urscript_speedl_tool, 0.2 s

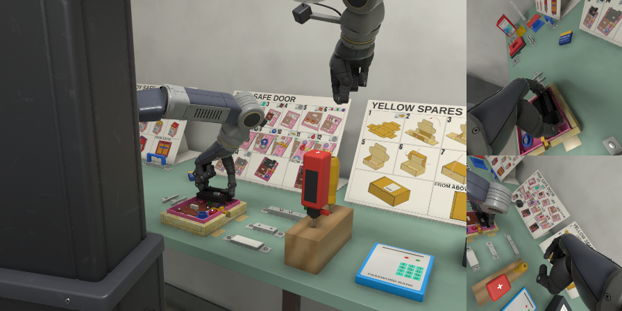R 209 123 811, 0 100 0, 9 0 100, 5, tips 17 33 106, 18 61 108, 6 43 74, -10 40 66, -22 39 59. L -44 365 1003, 5 100 -5, 80 -7 -59, 76, tips 16 -3 124, 24 -94 125, 6 -94 125, -10 -43 55, -22 -41 51. Base. Camera 428, 0 27 96, 100 1 0

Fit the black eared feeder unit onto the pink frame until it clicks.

speedl(in_tool([0.000, 0.000, 0.000, 0.00, 0.00, 0.00]), a=5) # right
rq_move(243) # right
set_thumb([0.000, 0.000, 0.000]) # right
set_index([0.000, 0.000, 0.000]) # right
set_middle([0.000, 0.000, 0.000]) # right
set_ring([0.000, 0.000, 0.000]) # right
set_little([0.000, 0.000, 0.000]) # right
speedl(in_tool([0.002, -0.002, 0.009, 0.03, -0.05, 0.03]), a=5) # left
rq_move(93) # left
set_thumb([0.000, 0.000, 0.000]) # left
set_index([0.000, 0.000, 0.000]) # left
set_middle([0.000, 0.000, 0.000]) # left
set_ring([0.000, 0.000, 0.000]) # left
set_little([0.000, 0.000, 0.000]) # left
set_base([0.000, 0.000, 0.00])
